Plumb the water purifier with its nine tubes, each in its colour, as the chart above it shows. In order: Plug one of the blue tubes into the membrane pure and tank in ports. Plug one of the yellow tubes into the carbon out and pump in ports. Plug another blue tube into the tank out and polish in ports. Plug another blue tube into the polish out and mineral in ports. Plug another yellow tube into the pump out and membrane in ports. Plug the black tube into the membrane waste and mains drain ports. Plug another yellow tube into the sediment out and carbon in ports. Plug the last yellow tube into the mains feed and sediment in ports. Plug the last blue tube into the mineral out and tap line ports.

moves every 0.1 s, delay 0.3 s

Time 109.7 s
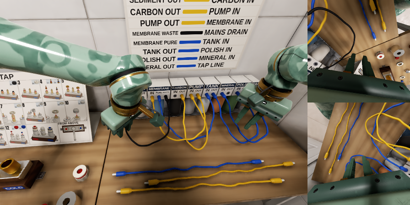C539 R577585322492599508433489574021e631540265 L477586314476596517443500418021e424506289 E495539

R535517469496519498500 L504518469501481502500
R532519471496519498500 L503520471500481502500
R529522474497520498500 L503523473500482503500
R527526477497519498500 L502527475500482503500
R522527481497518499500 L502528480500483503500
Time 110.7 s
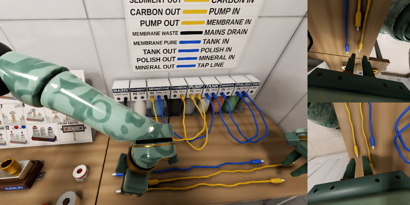C539 R606607298499600500490500600021e639542233 L480608288462592499502500400021e438523297 E495539

R500501500500501500500
hold
hold
R496505499 L501505500
R492511498500499500500 L501511501
R491518497 L500517501500499500500
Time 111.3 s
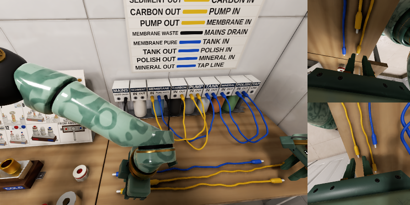C539 R606610298500600500495500600021e639542234 L480611288461592498505500400021e439525298 E495539

R492521498500499500500 L498520501
R494521498 L496520500
R497517499 L495516500
R498512499 L496511499
R499507499 L497506500
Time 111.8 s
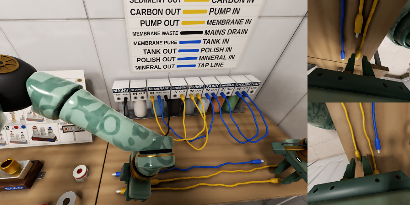C539 R602618297500600500494500600021e639543237 L480619289461592497506500400021e440531299 E495539

R500504499 L498503500
hold
L499503500
R500502500 L499503500500500500500
R500502500500500500479 L499503500500500500479
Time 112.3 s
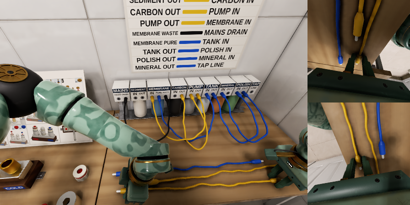C539 R602623297499600500493500600021e639543239 L478623289461592498506500400021e439533299 E495539

hold
hold
R500502499499500500500
hold
hold
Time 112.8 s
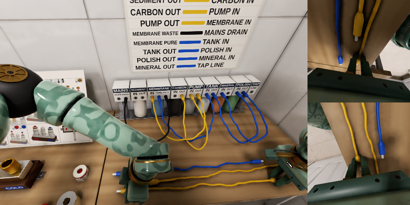C539 R602623297500600501493499600013e639543239 L478623289461592498506500400013e439533299 E495539

R498489499499498500500 L499490500500502500500
R496474499499496500500 L501475500500504500500
R492458500500493500500e501498494 L503457501500507500500
R488450499500490501500e500499496 L504448500500510500500
R483447499500487501500 L504446501500513500500
R479447499499486501500 L505447502500515501500
R475452499499484500500 L505452502500518501500
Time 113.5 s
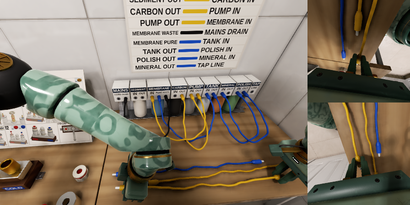C539 R600610297500600500486500599013e639542236 L479610289462592501499500400013e438521297 E495539

R472458502499482500500 L505457505500519501500
R468466508499481500500 L505466511500519500500
R465473514499481501500e491495544 L505473517500519500500
R463480521500481501500e486492548 L505481523500519500500
R463484525500481500500 L505485528500519500500
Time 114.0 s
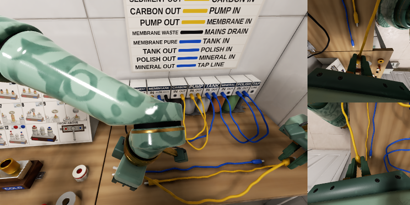C539 R588586297500600500459500591013e638541247 L482585291463592512469500405014e436503289 E495539

R461489528500480500500 L504490531500519500500
R461492531500480501500 L504492534501519500500
R461495533501481501500 L504495535501518500500
R460497535501481501500 L505497537501518500500
R460499537501481501500 L504499538500518500500
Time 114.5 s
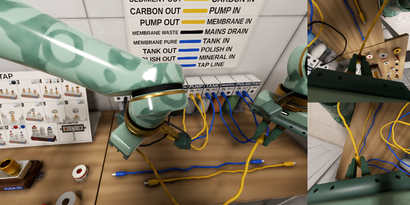C539 R569577309501600499430501572013e627537272 L484577304469592523439499421014e434498286 E495539

R460500538501481501500 L504501539500518499500
R461502538502481501500e460510534 L504503539501518499500
R462504538502481501500e457513531 L504504539501518500500
R464507539501480501500e455515528 L504507539501518500500
R466510539501480500500e455516524 L504510539501518499500
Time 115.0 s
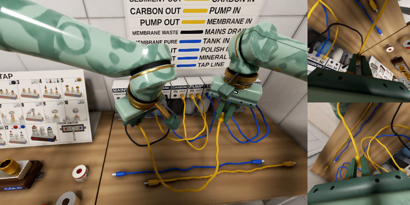C539 R548576327500600499410501544013e608538293 L487576324478592532417499445014e433501288 E495539

R468515539502481500500 L503514540501518499500
R471518539502482501500 L502517539500517500500
R479520534501484501500 L502520534500515500500
R487521528501486500500 L501520527501513499500
R494518519502491500500 L501517518501509499500
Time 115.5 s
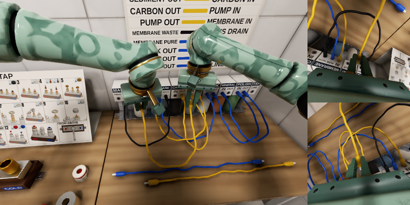C539 R530580347500600499401500511013e584546306 L488582345490592537403500474014e433510292 E495539

R498513511502495500500 L500511510501505499500
R500507505 L501506504
R501503502500499500500 L501502501500501500500
hold
L500500499
